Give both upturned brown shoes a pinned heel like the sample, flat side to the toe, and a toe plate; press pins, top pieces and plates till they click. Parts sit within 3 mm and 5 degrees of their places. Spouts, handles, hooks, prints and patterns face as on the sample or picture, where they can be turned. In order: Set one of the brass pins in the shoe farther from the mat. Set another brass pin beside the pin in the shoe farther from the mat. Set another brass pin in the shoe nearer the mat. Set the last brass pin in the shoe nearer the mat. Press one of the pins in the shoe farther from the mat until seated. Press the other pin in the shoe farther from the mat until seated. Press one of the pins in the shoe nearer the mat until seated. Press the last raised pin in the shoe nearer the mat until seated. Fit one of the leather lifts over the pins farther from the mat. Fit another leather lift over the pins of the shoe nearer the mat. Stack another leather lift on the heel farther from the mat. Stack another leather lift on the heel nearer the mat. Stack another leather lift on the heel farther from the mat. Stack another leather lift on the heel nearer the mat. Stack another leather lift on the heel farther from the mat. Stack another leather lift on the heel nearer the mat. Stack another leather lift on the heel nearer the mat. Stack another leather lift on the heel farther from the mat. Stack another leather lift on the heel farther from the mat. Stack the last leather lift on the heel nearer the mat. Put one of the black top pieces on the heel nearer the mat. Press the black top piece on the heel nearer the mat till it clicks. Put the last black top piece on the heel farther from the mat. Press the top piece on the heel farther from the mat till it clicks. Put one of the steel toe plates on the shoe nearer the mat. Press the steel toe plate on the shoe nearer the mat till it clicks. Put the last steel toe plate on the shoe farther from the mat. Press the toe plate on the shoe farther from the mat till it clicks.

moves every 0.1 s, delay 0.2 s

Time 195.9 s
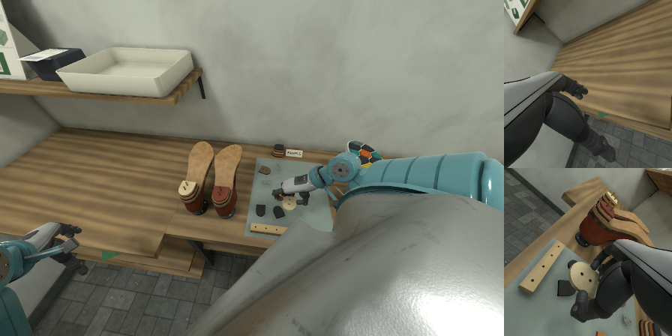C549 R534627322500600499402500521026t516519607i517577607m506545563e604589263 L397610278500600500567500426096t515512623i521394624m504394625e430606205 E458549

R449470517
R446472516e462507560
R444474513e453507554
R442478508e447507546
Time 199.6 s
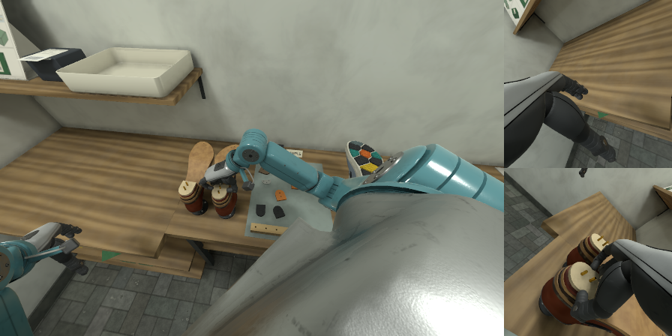C549 R478618325500600499401500515026t516519607i517577607m506545563e565601308 L397610278500600500567500426096t515512623i521394624m504394625e430606205 E458549

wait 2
Rt500505499i500495499
Rt501500500i500499500
R500499500t499499500i500501500
Rt499498501i500502501
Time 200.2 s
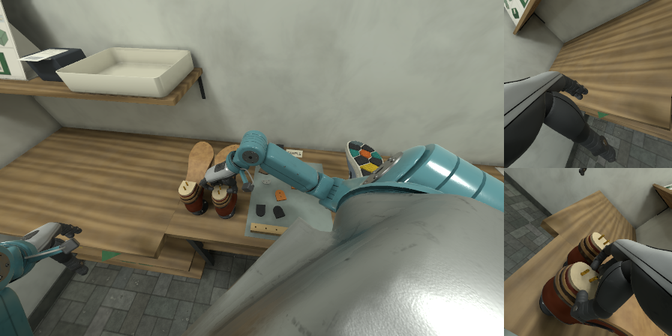C549 R478619325500600499401500515027t516519607i517577607m506545563e565601308 L397610278500600500567500426096t515512623i521394624m504394625e430606205 E458549

Rt499498501i500502502
Rt500497502i500502504
Rt499495504i499504506m500499504
Ri499503504m500498507
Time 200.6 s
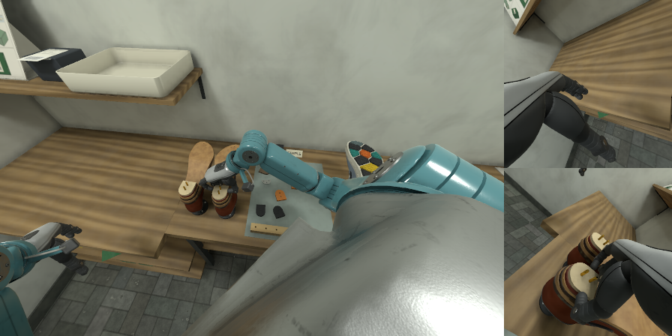C549 R478619325500600499401500515030t516517608i517579609m506545563e565601308 L397610278500600500567500426096t515512623i521394624m504394625e430606205 E458549

Rt500497504m500498508
Rt500499502i499500500m500500506
Rt500499501m500501505
R500499500m500500503
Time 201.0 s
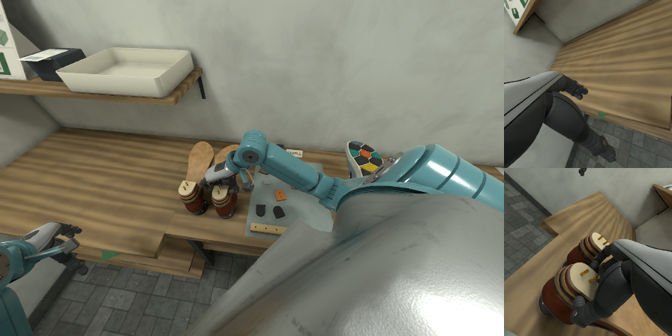C549 R478619325500600499401500515036t515512613i516583614m506543571e565601308 L397610278500600500567500426096t515512623i521394624m504394625e430606205 E458549

R500497499m500501503
R500494499m500501503
R500487500m500501502
R501477501m500500499
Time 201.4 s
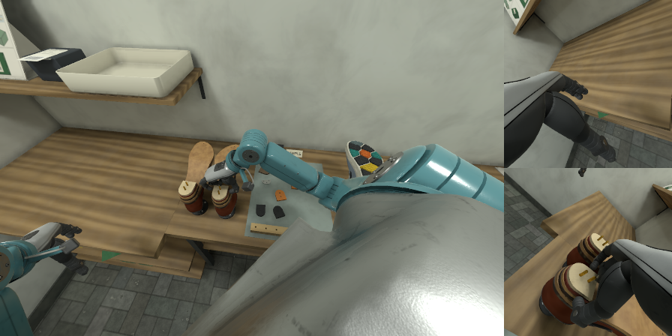C549 R478618325500600499401500515037t515511613i515583613m506543574e565601308 L397610278500600500567500426096t515512623i521394624m504394625e430606205 E458549

R512476505m500500499
R532485512e526491501
R548498517e546490491
R556510520e555487482
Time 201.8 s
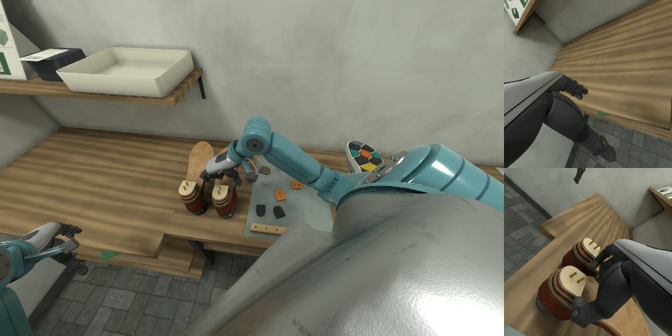C549 R485609328500600499401500515037t515511613i515583613m506544575e569597312 L397610278500600500567500426096t515512623i521394624m504394625e431606205 E458549

R556517520500499500500e552486476
R553519520500498500500e544487474
R548520518500492499500e532487481
R540518515500484499500e521487492
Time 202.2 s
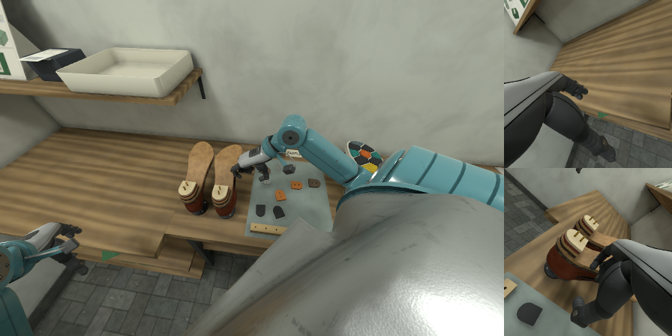C549 R508615336499600499401499514037t515511613i515583613m506544575e590592302 L397610278500600500567500426096t515512623i521394624m504394625e430606205 E458549

R538518515499475499500e514485503
R542521516498468499500e509483513
R546523518499463499500e504482519
R548524518499461499500e499483524
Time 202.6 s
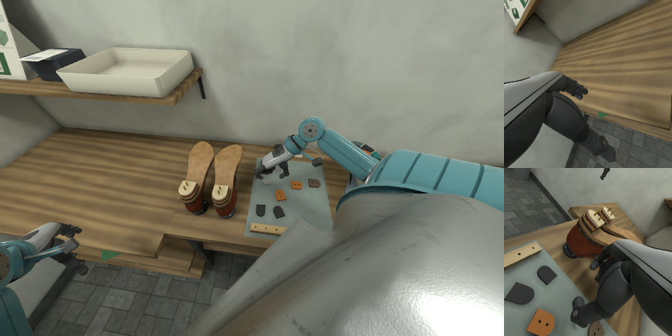C549 R526623343500600497402500479037t515511613i515583613m506544575e597585302 L397610278500600500567500426096t515512623i521394624m504394625e431606205 E458549

R548523518499460499500e494483527
R548524518499460498500e489485528
R548524518499460497500e487482529
R548525518500461497500e486484527
